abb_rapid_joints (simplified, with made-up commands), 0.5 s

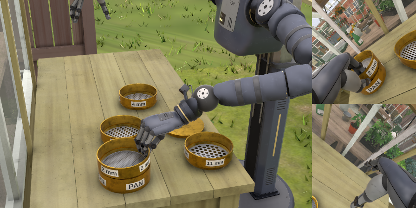R joints 90 29 -65 95 -121 97 -124, 604 -108 311, 0 0 -100, 100 0 0, 96, tips 15 -12 123, 21 106 124, 4 106 125, -13 107 122, -28 104 102. L joints 34 79 -54 108 25 -28 61, 558 398 70, 35 -3 -94, -94 4 -35, 2, tips 16 -35 125, 22 -54 126, 4 -51 123, -12 -48 122, -27 -58 109. Torso joints 664. Base. Camera 815 1302 708, -27 -84 -47, -95 31 0
T_ROB_R: MoveAbsJ [90.1,29.3,-64.7,94.7,-121.3,96.8,-123.7], v10, fine, tool0;
T_ROB_R: g_MoveTo 96.0;
T_ROB_R: Set_thumb [15.0,-12.0,123.1];
T_ROB_R: Set_index [21.1,105.6,124.2];
T_ROB_R: Set_middle [4.0,106.3,125.3];
T_ROB_R: Set_ring [-12.5,106.7,121.6];
T_ROB_R: Set_little [-28.1,104.4,102.2];
T_ROB_L: MoveAbsJ [33.6,79.4,-54.3,108.4,25.4,-27.6,60.9], v10, fine, tool0;
T_ROB_L: g_MoveTo 2.3;
T_ROB_L: Set_thumb [15.8,-34.9,124.6];
T_ROB_L: Set_index [21.9,-53.8,126.5];
T_ROB_L: Set_middle [4.2,-50.6,123.5];
T_ROB_L: Set_ring [-12.0,-48.0,121.8];
T_ROB_L: Set_little [-27.2,-57.8,108.8];
Set_torso [664.3];
Set_base [0.0,0.0,0.0];

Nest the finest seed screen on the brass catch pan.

T_ROB_R: MoveAbsJ [90.1,29.3,-64.7,94.8,-121.3,96.8,-123.6], v10, fine, tool0;
T_ROB_L: MoveAbsJ [29.5,79.2,-52.4,108.8,16.0,-26.4,68.2], v40, fine, tool0;
T_ROB_L: g_MoveTo 0.0;
T_ROB_L: Set_thumb [15.8,-53.3,118.1];
T_ROB_L: Set_index [20.5,-43.2,122.6];
T_ROB_L: Set_middle [4.2,-50.3,123.5];
T_ROB_L: Set_ring [-11.3,-43.9,119.8];
T_ROB_L: Set_little [-26.8,-57.6,109.4];
Set_base [-0.2,0.0,0.0];
